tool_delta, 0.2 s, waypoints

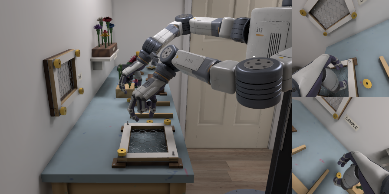R -69 330 1078, 1 100 0, -98 1 -21, 42, tips 15 18 124, 24 75 125, 7 75 125, -9 40 65, -21 39 59. L -10 331 779, 0 100 0, 91 0 41, 42, tips 15 -18 124, 23 -75 125, 6 -75 125, -10 -40 66, -21 -39 60. Base. Camera 399, 0 32 95, 100 0 0

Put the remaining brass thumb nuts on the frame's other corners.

R470508516500499505501t500500500i500500500m500500500r500500500l500500500 L537533501500500507501t500500500i500500500m500500500r500500500l500500500 B500500500
